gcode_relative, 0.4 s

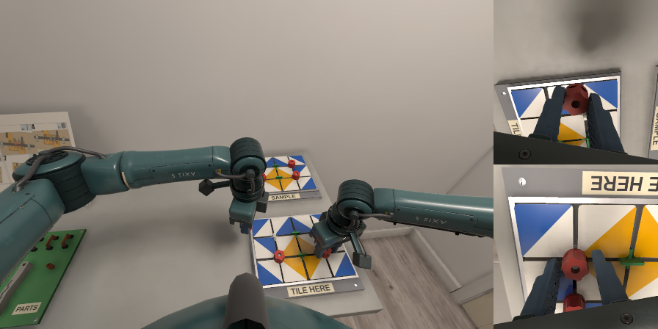R 366 -205 41, 0 1 -100, -34 94 1, 36. L 399 -1 115, 0 0 -100, 97 -24 0, 25. Base. Head 0 42. Camera 113 0 572, 74 0 -67, 0 -100 0

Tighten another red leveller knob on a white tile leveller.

T1 G91 G1 X-0.2 Y-0.3 Z-0.3 A0.0 B-0.1 C0.3 S0.0
T2 G91 G1 X0.0 Y0.0 Z0.0 A0.0 B0.0 C0.0 S0.3
